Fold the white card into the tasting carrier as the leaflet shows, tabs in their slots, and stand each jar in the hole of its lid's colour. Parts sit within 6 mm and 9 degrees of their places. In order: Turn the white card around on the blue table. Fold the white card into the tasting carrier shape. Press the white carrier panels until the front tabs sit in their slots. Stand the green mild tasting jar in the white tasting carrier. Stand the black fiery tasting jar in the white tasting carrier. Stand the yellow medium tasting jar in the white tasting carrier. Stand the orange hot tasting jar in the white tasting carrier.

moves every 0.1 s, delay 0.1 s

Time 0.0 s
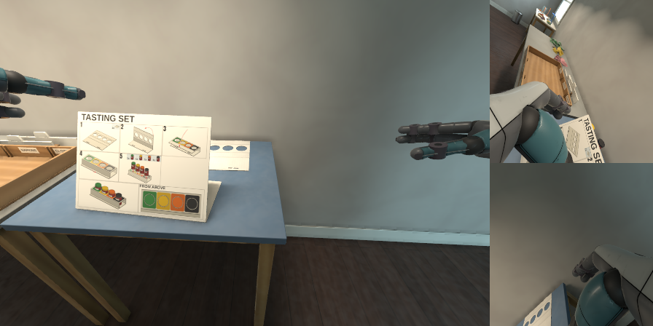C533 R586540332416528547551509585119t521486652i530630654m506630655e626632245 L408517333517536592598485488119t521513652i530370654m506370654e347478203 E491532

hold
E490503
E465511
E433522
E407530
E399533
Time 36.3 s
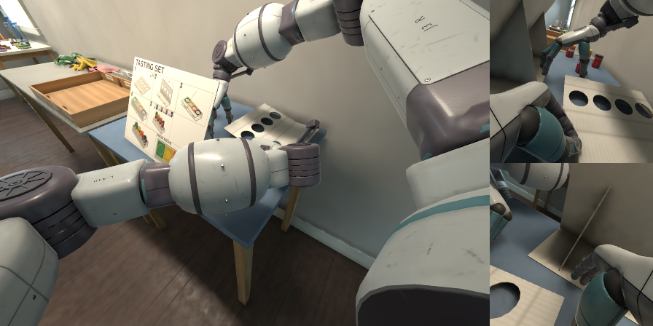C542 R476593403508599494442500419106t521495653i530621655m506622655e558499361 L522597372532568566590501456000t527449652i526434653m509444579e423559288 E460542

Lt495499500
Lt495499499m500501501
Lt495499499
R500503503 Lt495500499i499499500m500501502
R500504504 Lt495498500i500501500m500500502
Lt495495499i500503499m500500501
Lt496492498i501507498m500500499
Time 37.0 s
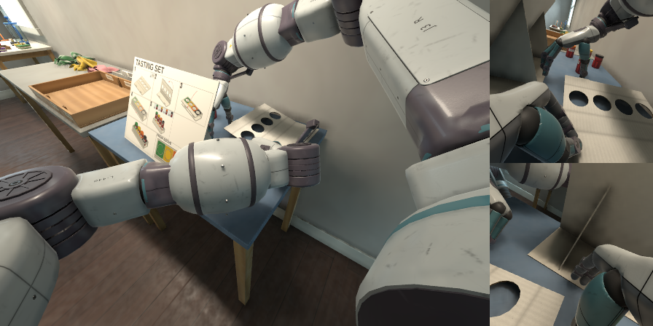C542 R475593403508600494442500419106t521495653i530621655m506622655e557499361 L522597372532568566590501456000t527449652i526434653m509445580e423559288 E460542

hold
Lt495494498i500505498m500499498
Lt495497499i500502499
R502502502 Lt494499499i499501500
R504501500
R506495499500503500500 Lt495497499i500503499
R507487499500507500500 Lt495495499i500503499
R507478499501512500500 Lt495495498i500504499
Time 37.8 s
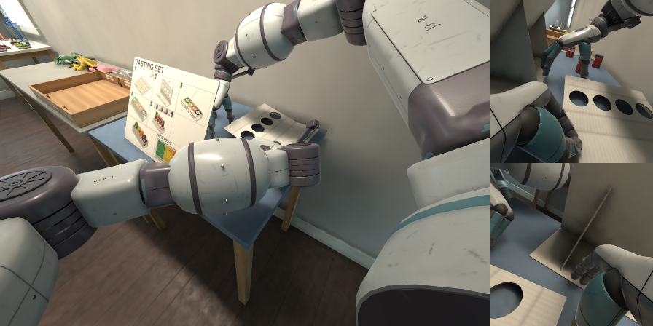C542 R477591402508600494439500421106t521495653i530621655m506622655e561496360 L522597372532568566590501456000t528450652i526434653m509444579e423559288 E460542

R508472498501515500500t501499500 Lt495494498
R510468497501517501500 Lt495495498
R513468496501519501500t504499500e540481485
R516471494500520501500t505499500 Lt495496499i500503499
R518474493499519501500t506499500 Li500502499
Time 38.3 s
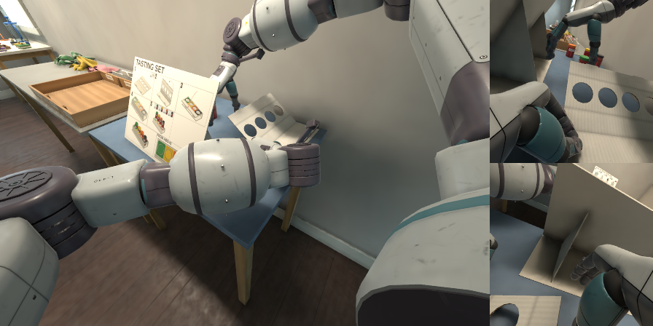C542 R482575400506600495419502441107t518494653i530621655m506622655e579486352 L522597372532568566590501456000t527450652i526435653m509444579e423559288 E460542

R520477492497519500500t507499501 Li499501500
R521480491495519500500t508499501 Lt494497499
R523484490493519500500 Li500503499
R524486490492518500500t506501500 Lt495497499
R524490492491518499500 Lt494498499i499501500
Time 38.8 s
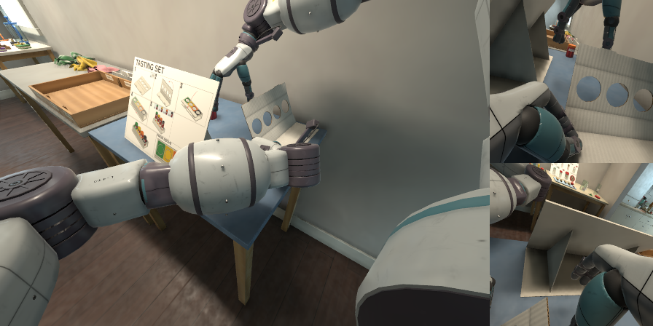C542 R492563394504599487404500471108t522494654i530621655m506622655e597479342 L522597372532568566590501456000t528449652i526434653m509444579e422559288 E460542

R525493493491517499500 Lt494497499i499502500
R526497494491517499500 Lt495496498i500503499
R527500494491517500500t502499500 Lt495496499i500502499
R528503493490517500500t501498499 Lt495497499
R530506492490517500500e534508481 Lt495495498i500503499
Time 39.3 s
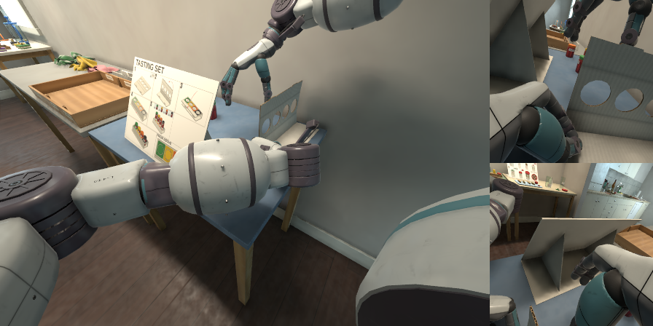C542 R505559389498596471400499502106t524495654i530621655m506622655e613480333 L522597372532568566590501456000t528449652i526434653m509444579e423559288 E460542

R530510492491517500500t500498499 Lt495494498i500506499
R530513492492516500500 Lt495493498i500506498
R529517492493516497500t501496500 Li500506498
R528521493495516494500 Lt495495498i500504498
R525525494495516491500 Lt495498499i499502499
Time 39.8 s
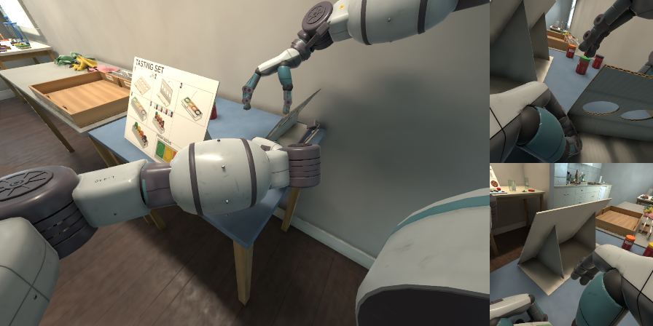C542 R520564383489591459405503532104t522497653i530621655m506622655e626479322 L522597372531568567590502456000t527449652i526434654m509444579e423559288 E460542

R523528496495516490500t501495499 Lt495499500i499500500
R521531498495514490500t501495499 Lm500501501
R519532498495513490500
R516533499496510492500t500496499 Lt495500500m500501502
R512533500499508495500t499497499e496499503 Lt495501500i499499500m500500503
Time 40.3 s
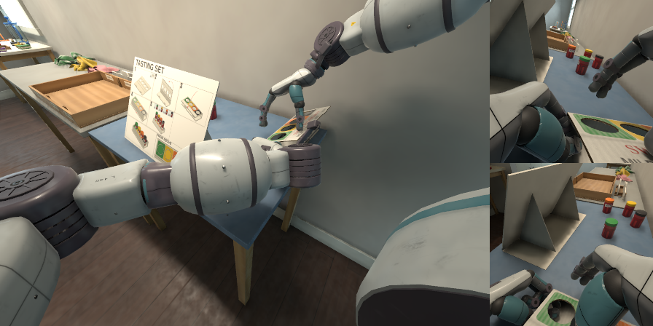C542 R531578379493588453419522554108t523493653i530621655m506622655e620469319 L522597372531568567590502456000t527449652i526434654m509445580e423559288 E460542

R509529501502505501500e509510501 Lt495502500i499498500m500500504
R506524501505502506500t498499500e520518497 Lt494502500m500500504
R504518501508501509500t497500500e530526492 Li499499501m500501504
R503516500509500511500t496502501e536532489 Lt495498499i500502499m500500501
R502514500508499511500 Lt495494498i500506498m500500498
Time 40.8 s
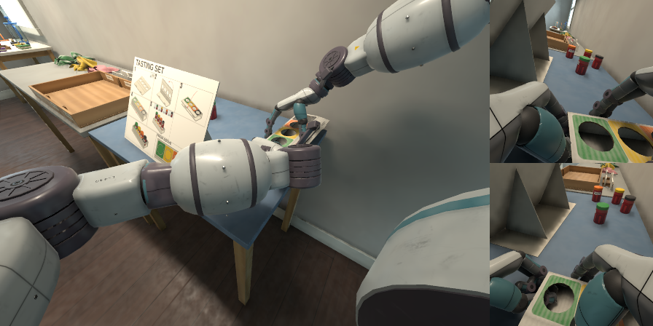C542 R534588379484590459422514561112t525489652i530621655m506622655e630478317 L522597372531567567590502456000t527450652i526434653m509446586e423559288 E460542

R501514501506499508500t494505501 Lt495492498i500507498m500500496
R500513501504500505500t493505501 Lt495489496i500510496m500500496
R500511501t492506500 Lm500500497
R500509501503500503500t492507500 Lt495491497i500508497m500499497
Rt491507500 Lt496492497
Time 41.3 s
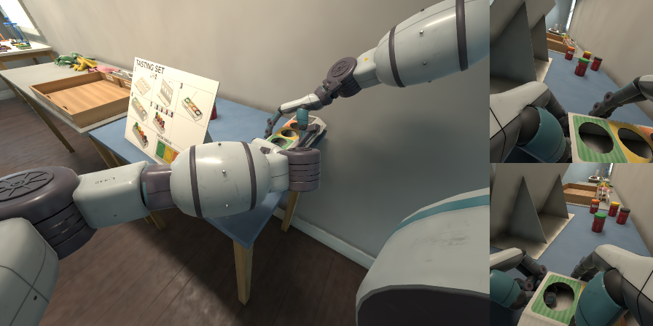C542 R534590379477591464421505561111t524490653i530621655m506622655e635483315 L522597372531566568590503456000t527450652i526434653m509445581e423559288 E460542

Rt491508501
Rt491508501 Li501507498
hold
Rt491508501
R500509504t491509501
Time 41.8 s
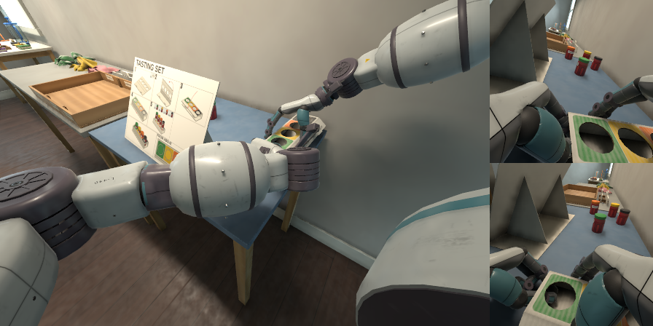C542 R534590379477591465421504561109t523492653i530621655m506622655e635483315 L522597372532566568590503456000t528450652i526434653m509444579e422560288 E460542

R500510504503499503500 Lt495492498
R500512504503499504500t491509501 Lt495493498i500506498
R501512503503500504500t491509501 Li500505498
R500511504503500504500 Lt495494498
Rt491509501 Lt494495499i499504499
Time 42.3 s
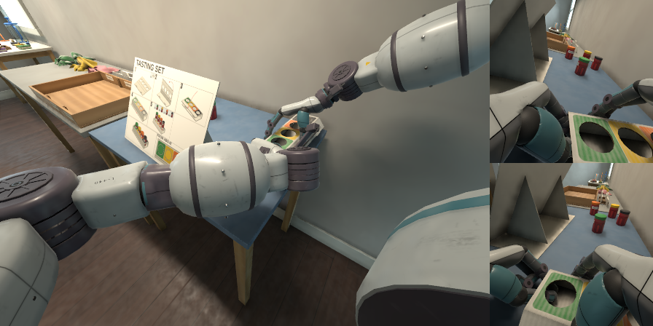C542 R534592378475591466421501562108t521494653i530622655m506622655e637485314 L522597372532566568590502456000t528450652i526434653m509444579e422560288 E460542

R500508504 Li499504499
Lt495495498
Rt493509500 Lt495497499i500502499
Lt495498499
Rt499502500m500498500 Lt494499500i499500500
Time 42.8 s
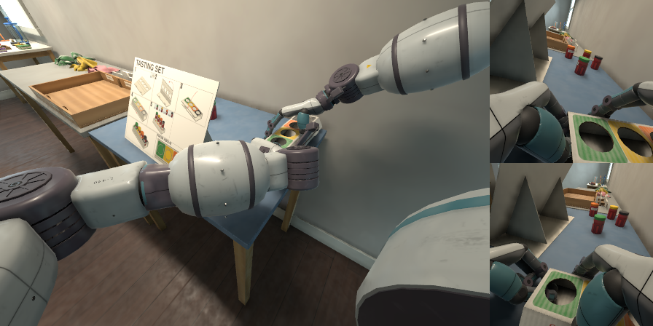C542 R534593378474591467421500562107t520494653i530622655m506622655e638486314 L522597372532567567589502455000t528450652i526434653m509444579e422560288 E460542

R499505504501499501500t501500501i501500500m500496500 Lt494498499i499502500m500500501
R499504504500499500500t501499501m500496500 Lt494496499i499503499
R499503504499499499500t500509502i500498501m500501500
R499502504499500498500t499514502i499496501m500501500 Lt494498499i499501500m500500499
R498501504499500498500
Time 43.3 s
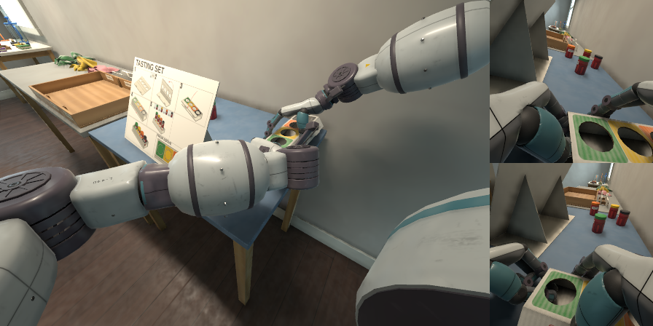C542 R534593378476591465421502561111t522490653i530622655m506621655e635484315 L522597372532567567589501455000t527449652i526434653m509444580e422559287 E460542

R498501504499500498500 Lt495499499i499501500m500500501
R499501505499500498500 Lt495499500i499499500
R499501504499500498500t499511502i500496501m500499500 Lt495500500m500501503
Lt495499500
Lt495498499i500501500m500500501
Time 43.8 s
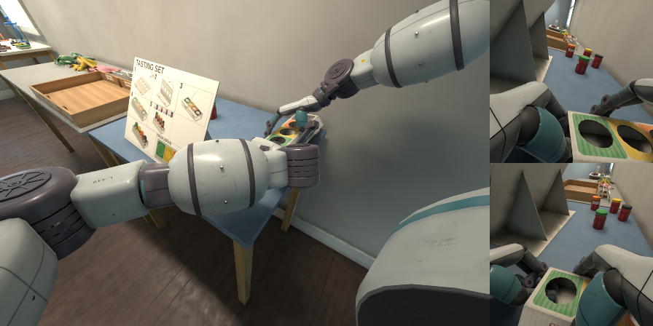C542 R533592379480591463421508561110t522492653i530623655m506622655e632481317 L522597372532568566590501456000t527450652i526434653m509445581e422559288 E460542

Lt495496498i500503499m500499499
Lm500499498
Lt495495499i500504499
Rt498511501i500495501 Lt495492498i500507498m500500498
Lt495490497i500508497
Lt495492497i500507497
Lt495495498i500504499
Lt495497498i500503499
Lt495497499
Li500502499
R500502503t497510502 Lt495494498i500505498
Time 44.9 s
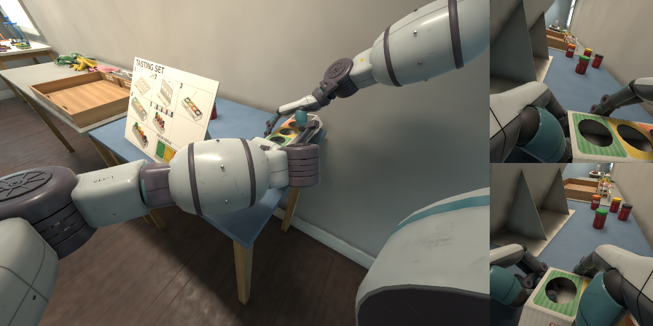C542 R533592379480591463421508561110t521492652i530623655m506622655e632481317 L522597372532568566590501456000t527450652i526434653m509444579e422559288 E460542

Lt495493498i500506498
Lt495492498i500507498
R501501503499500500500
Lt495493497
Lt495496498i500504499
R501502502500500500500t497512501i500494501m501497500 Lt495498499i500502500
Rt497513502i500493501 L501515502497500500500t495498499i499501500
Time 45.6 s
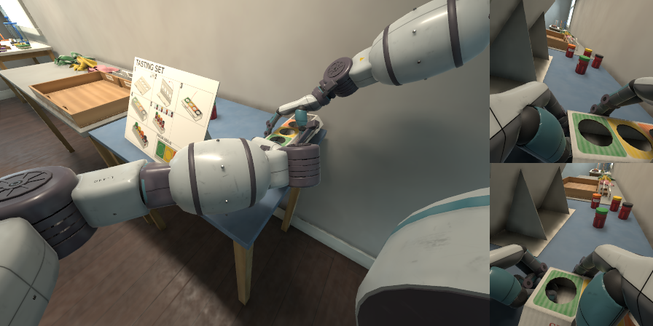C542 R534592379481590462421509561110t521492653i530623655m506623655e631480317 L522597372532568566590501456000t527450652i526434653m509444579e423559288 E460542

Rt497513502i500492502m500496500 Li499500500m500500501
Rt497514502i500491502 Lt495499500i499499500m500500502
Rm500495500
Rt498515502i500490502 Lt495497499i500501500
Rt498516502i500489502 Lt495496499i500503500
Rt498517502m500495500 Lm500500499
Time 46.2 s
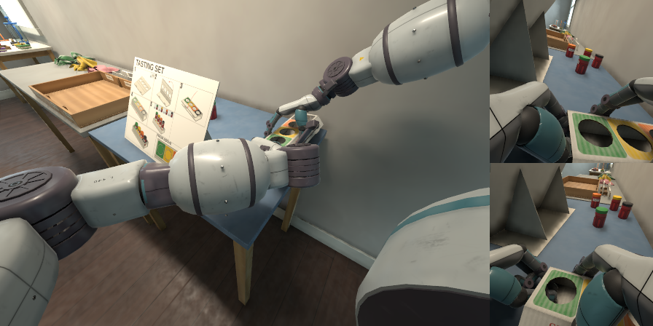C542 R534592379481590462422510561109t521493653i531623655m506622654e631480317 L522597372532568566590501456000t527450652i526434653m509444581e422559288 E460542

Rt498518502i500488502m500494501 Lt495497499i499501499m500500498
Lt495498499i499500500m500500499
Rt498519502i499487502m500493500 Lt495499499i499499500m500500501
Rt498520502 Lm500501503
R500502503t499521502i499486502 Li499500500
